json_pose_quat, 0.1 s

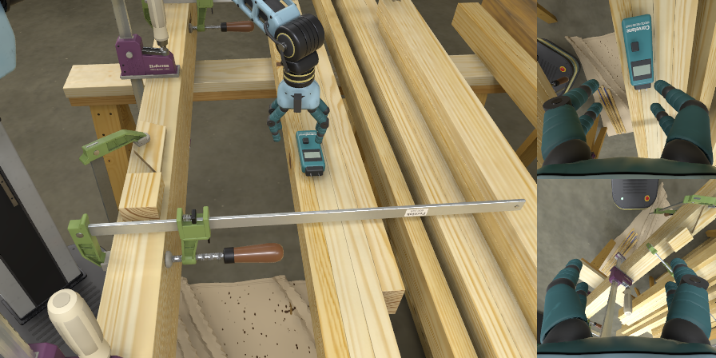R 398 -80 1242, 0 0 -100, 0 100 0, 112, tips 19 -66 131, 19 66 131, -19 66 131, -19 -66 131. L 499 490 920, 0 8 -100, 82 57 4, 71, tips 19 44 131, 19 -44 131, -19 -44 131, -19 44 131. Camera 924 -114 1515, -45 54 -71, 76 65 1
{"right": {"position": [0.398, -0.080, 1.242], "rotation": [0.000, 0.000, 1.000, -0.001], "gripper": 0.112, "thumb": [0.019, -0.066, 0.131], "index": [0.019, 0.066, 0.131], "middle": [-0.019, 0.066, 0.131], "ring": [-0.019, -0.066, 0.131]}, "left": {"position": [0.499, 0.490, 0.920], "rotation": [0.019, -0.463, -0.885, -0.033], "gripper": 0.071, "thumb": [0.019, 0.044, 0.131], "index": [0.019, -0.044, 0.131], "middle": [-0.019, -0.044, 0.131], "ring": [-0.019, 0.044, 0.131]}}

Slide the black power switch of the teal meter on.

{"right": {"position": [0.398, -0.081, 1.242]}, "left": {"position": [0.501, 0.542, 0.902], "rotation": [0.003, -0.377, -0.926, -0.007], "gripper": 0.072}}
